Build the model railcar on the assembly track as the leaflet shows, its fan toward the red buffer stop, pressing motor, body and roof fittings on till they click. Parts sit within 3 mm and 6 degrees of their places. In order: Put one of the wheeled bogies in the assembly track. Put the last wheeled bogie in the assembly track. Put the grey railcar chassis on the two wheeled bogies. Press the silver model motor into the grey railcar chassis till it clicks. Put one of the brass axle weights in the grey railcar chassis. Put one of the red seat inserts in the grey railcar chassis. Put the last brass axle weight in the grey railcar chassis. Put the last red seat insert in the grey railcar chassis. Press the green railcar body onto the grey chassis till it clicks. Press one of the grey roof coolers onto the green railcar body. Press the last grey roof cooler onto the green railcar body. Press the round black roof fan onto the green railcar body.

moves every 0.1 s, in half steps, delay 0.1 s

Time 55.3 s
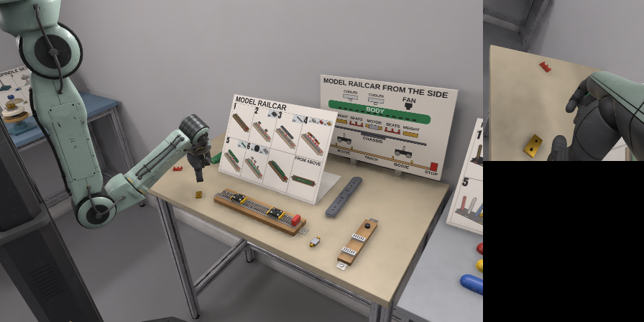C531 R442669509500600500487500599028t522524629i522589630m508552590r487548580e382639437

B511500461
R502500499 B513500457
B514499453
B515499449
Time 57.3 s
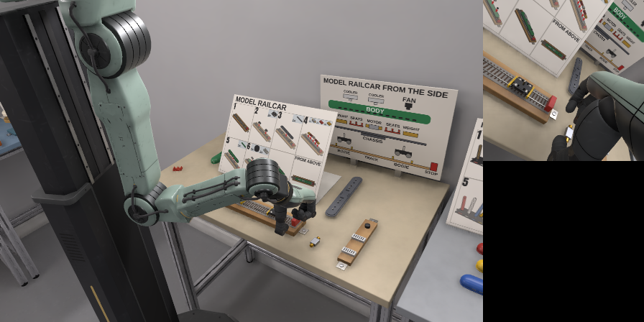C531 R514669429500600500571500570028t522524629i522589630m508552590r487548580e421639433

B517499443
B516499446
B515499449
B514499452
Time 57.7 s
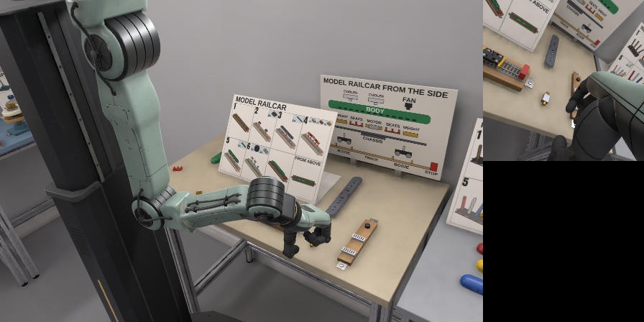C531 R518669408500600500582500557028t522524629i522589630m508552590r487548580e427639428

B513499457
B511499462
B510499466
B509499470
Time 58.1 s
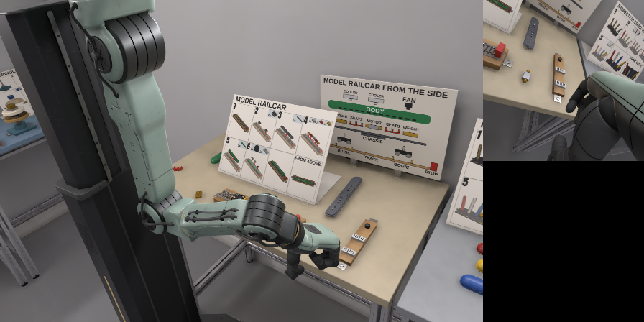C531 R519669393500600500589500546028t522524629i522589630m508552590r487548580e431639424

R499500502 B507499476
B505499482
B504499486
R499498502 B503499491
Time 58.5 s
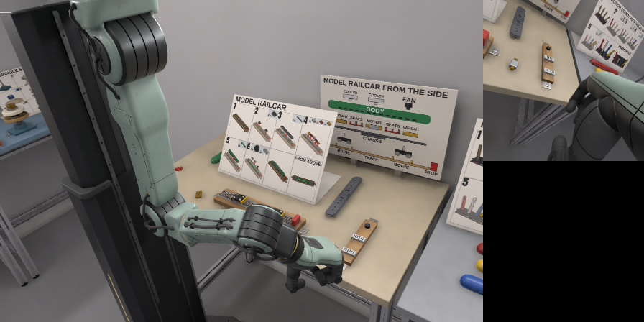C531 R518669384500600500592500540028t522524629i522589630m508552590r487548580e432639422

hold
hold
hold
R504498514500492500500 B500500500
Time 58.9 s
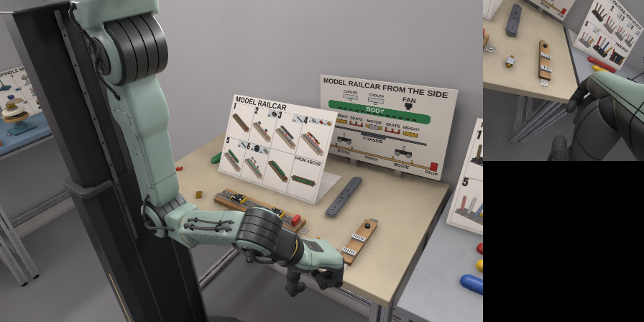C531 R518669383500600500592500539028t522524629i522589630m508552590r487548580e433639422

R513496529502482501500
R519496543502472501500
R524496555502466501500
R525498559504464501500
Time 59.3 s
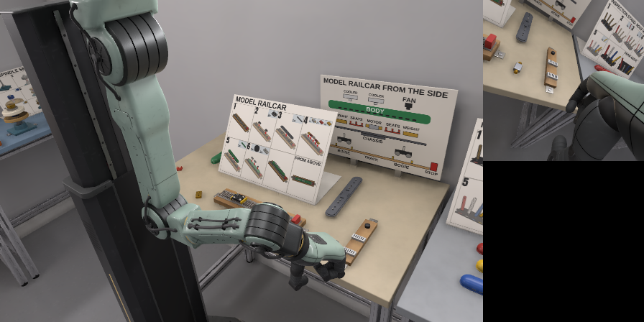C531 R521668391500600500585500553028t522524629i522589630m508552590r487548580e435639419

R526498562504464501500
R528498562504464501500
R529500565503462503500
R531502567504462501500
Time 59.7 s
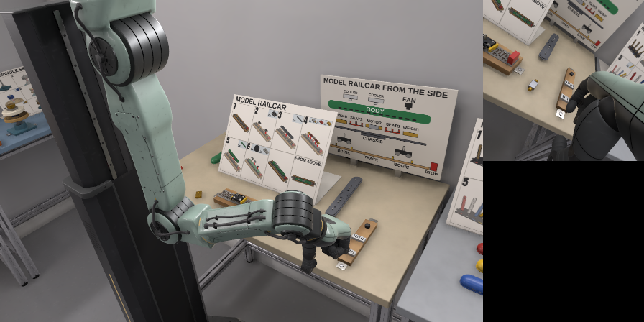C531 R527668404498600501567501574028t522524629i522589630m508552590r487548580e442639415

R533502568502464501500
R534504570502464501500
R537504575504462501500
R540506578504462501500
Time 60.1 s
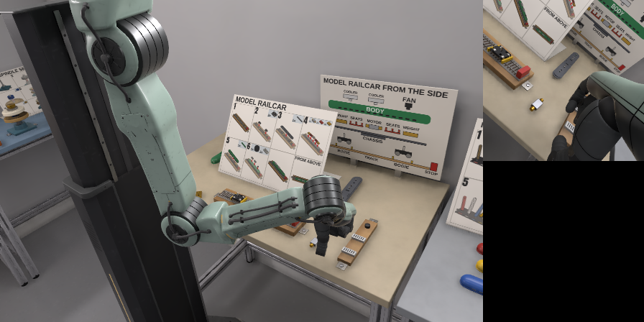C531 R534669420496600501543501590028t522524629i522589630m508552590r487548580e452639412

R544510579502464501500
R547512582502464501500
R549512585502464499500
R549514585502464499500
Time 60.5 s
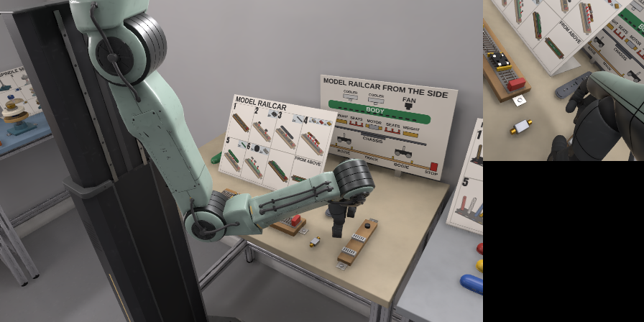C531 R544671438494600500516501599028t522524629i522589630m508552590r487548580e467636414

R547514584502464499500
R544512579502464499500
R540510572502462499500
R534508564503462497500
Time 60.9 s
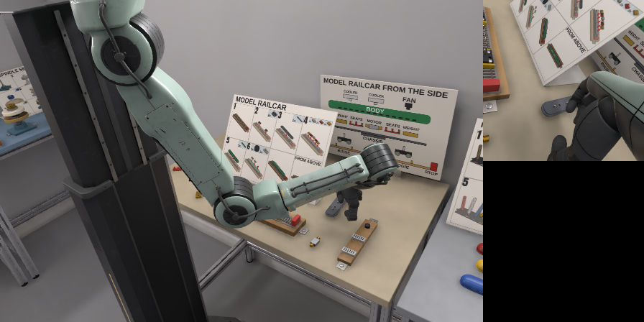C531 R553674456494600499487500599028t522524629i522589630m508552590r487548580e483629420

R529506558501464496500
R523504552501464496500
R518500547503464497500
R514498539503464497500
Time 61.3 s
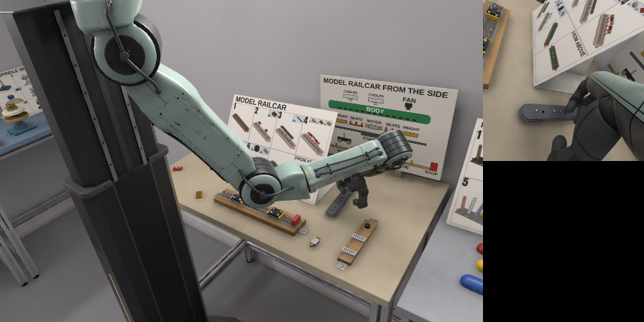C531 R559675468496600498459500591028t522524629i522589630m508552590r487548580e496622427

R510496536503464497500
R507496533503464497500
R506498531501464498500
R503498526501468498500
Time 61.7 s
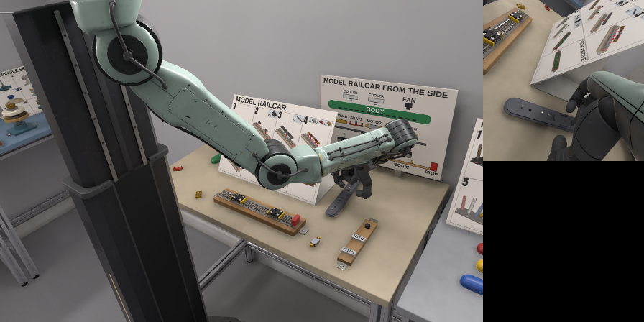C531 R562675476499600500436500576028t522524629i522589630m508552590r487548580e504614434

R500498521502472499500
R500502515502478499500
R500504508501484498500
R501502504
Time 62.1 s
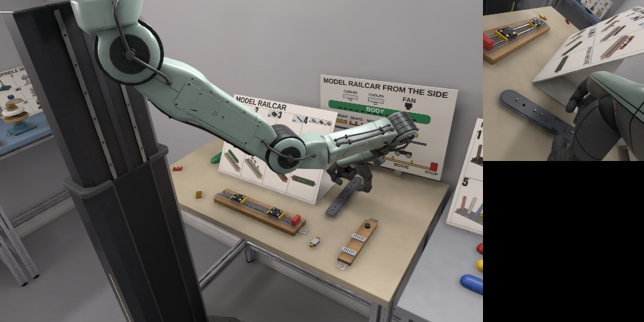C531 R562675480500600500422500562028t522524629i522589630m508552590r487548580e508609439

R499502502
R500500500500500500500
hold
R500500500
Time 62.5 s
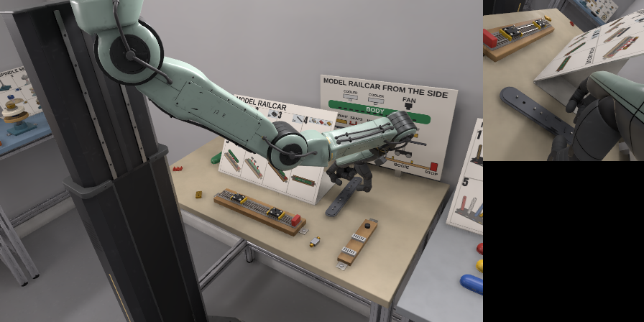C531 R562676481500600500420500560028t522524629i522589630m508552590r487548580e509609439

R495508503
R490516507
R487520509
R488520507
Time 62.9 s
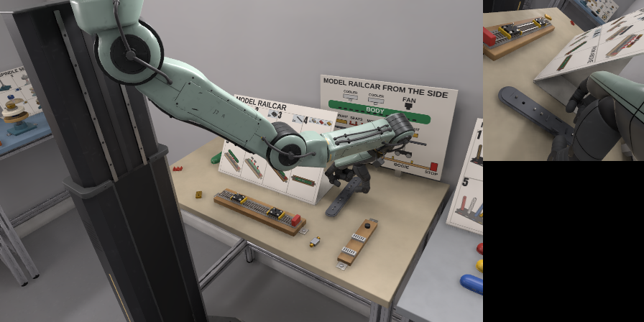C531 R560679482500600500420500560028t522524629i522589630m508552590r487548580e507610439

R493526504
R498530501
R500526500
R500518500
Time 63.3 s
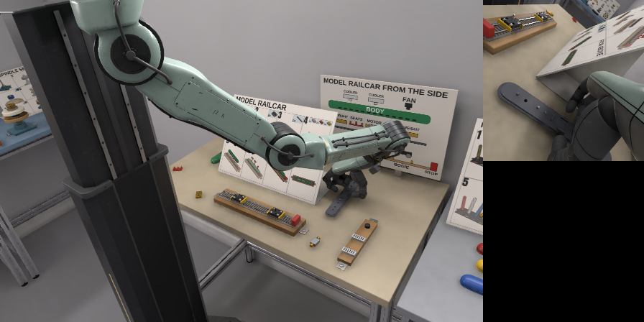C531 R559685483500600500420500560028t522524629i522589630m508552590r487548580e508609440

R500508500500500500500
hold
hold
Rt500502500i500498500
R500500500t501505500i501495500
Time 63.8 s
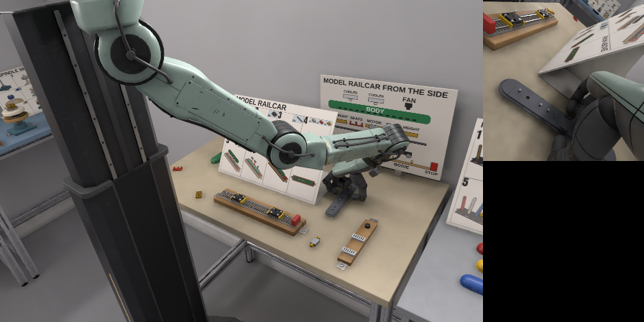C531 R559686483500600500420500560028t522524629i522589630m508552590r487548580e508609440

hold
Rt500504500i500495500
Rt500503500i500495500
Ri500495500
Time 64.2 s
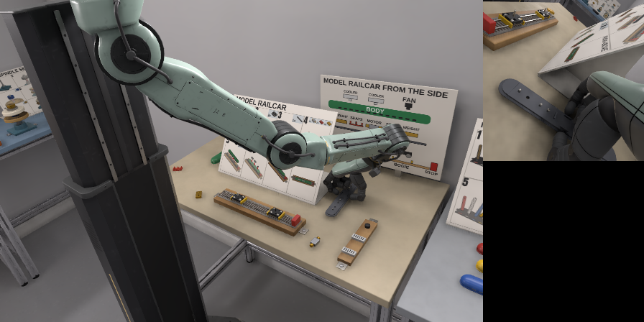C531 R559686483500600500420500560020t522529629i523583630m508552590r487548580e508609440

Rt500502500i501495500
Rt500499499i500499499
Rt500502499i500497499m500500497r500501498
Rt501504498i501496498m500499496r500500496
Rt500502499i500498499
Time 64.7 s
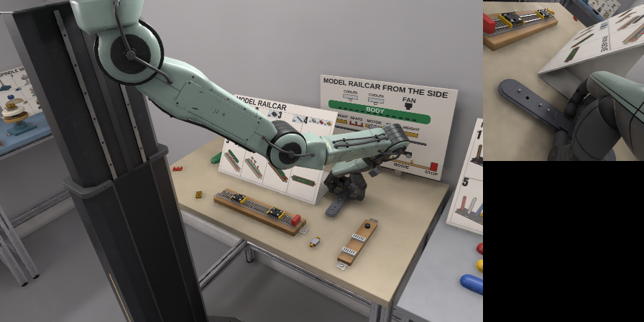C531 R559686483500600500420500560016t522531628i523580630m508552587r487549578e508609440

R500500500t500503499i500496499m500500496r500500496
R500498500t500502500
R500494500m500501497r500501498
R500490500r500501498
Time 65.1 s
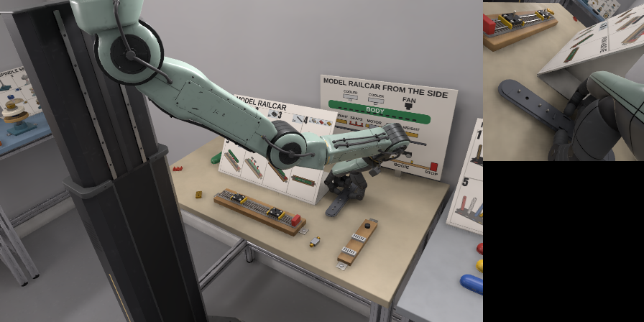C531 R559685483500600500420500560015t523532629i523579630m508552583r487549574e508609440

R500486500t500503499i501495499r500501499
R500482500
R498482499
R498486499
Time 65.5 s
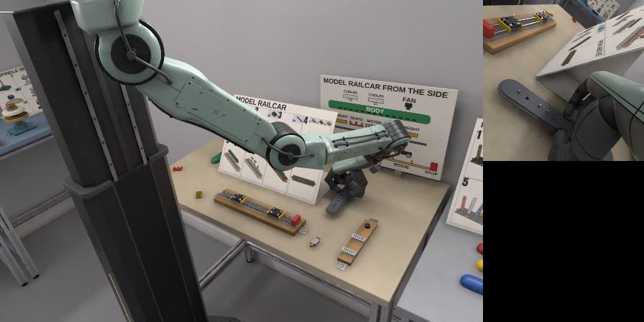C531 R559682483500600500420500560015t522532629i523579631m508552582r487550573e507610440

hold
hold
hold
R502486492500508500500
R505474483500516500500
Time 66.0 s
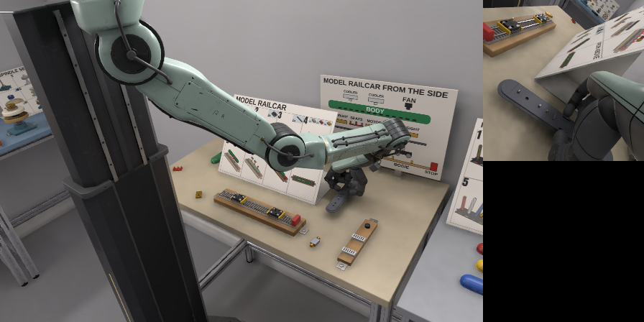C531 R559681483500600500421500561015t522532629i523579631m508552582r487550573e506611439

R508472471500526500500
R508478465500534500500
R507480462502536499500
R502482463502536499500
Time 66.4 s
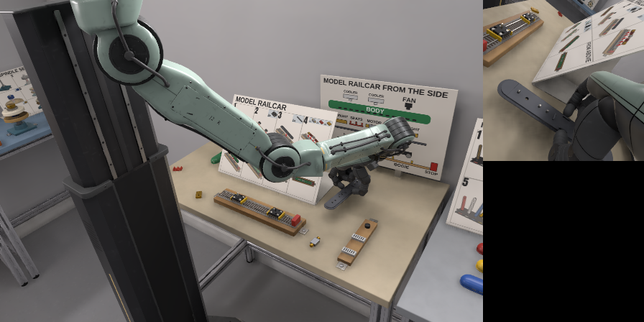C531 R561676476500600500436500577015t522532629i523579631m508552582r487550573e501617432

R496482463500536500500
R491480464500536500500
R480476467500534500500
R467474470500534500500
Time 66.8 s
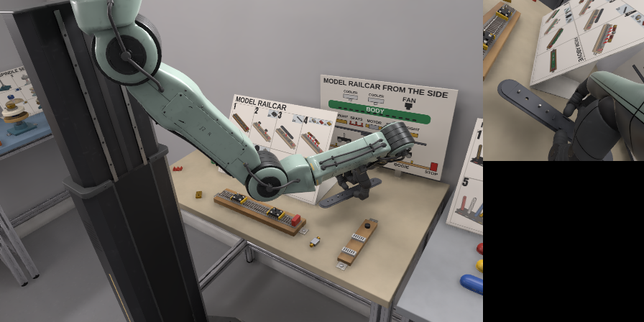C531 R560672468501600501460499591015t522532629i523578631m508552582r487550573e491625425

R449472475499534502500
R434470483499532502500
R421474492499530502500
R413480500499532502500
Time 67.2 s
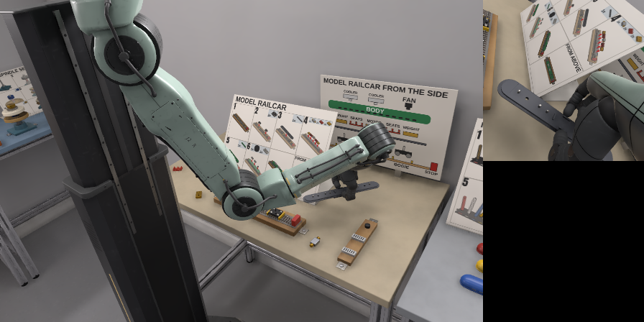C531 R545665463501600501487500599015t522532629i523578631m508552582r487550573e473634421

R407484507499532502500
R404490510499534502500
R406496511500536500500
R409502514500536500500
